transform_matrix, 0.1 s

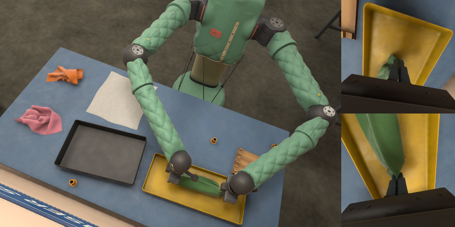R 986 13 47, 10 0 -100, 99 7 10, 4. L 973 266 47, 9 0 -100, 99 7 9, 4. Base. Camera 1199 -25 1089, -45 -8 -89, -35 93 9
right matrix: -0.074 0.992 0.099 0.986 0.997 0.074 0.001 0.013 -0.007 0.099 -0.995 0.047; gripper: 0.004
left matrix: -0.066 0.994 0.090 0.973 0.998 0.065 0.005 0.266 -0.001 0.090 -0.996 0.047; gripper: 0.004
base: 0.000 0.000 0.000

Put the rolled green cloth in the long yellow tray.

right matrix: -0.074 0.993 0.095 0.985 0.997 0.074 0.008 0.012 0.001 0.096 -0.995 0.046; gripper: 0.000
left matrix: -0.066 0.994 0.088 0.972 0.998 0.066 0.005 0.267 -0.001 0.088 -0.996 0.046; gripper: 0.000
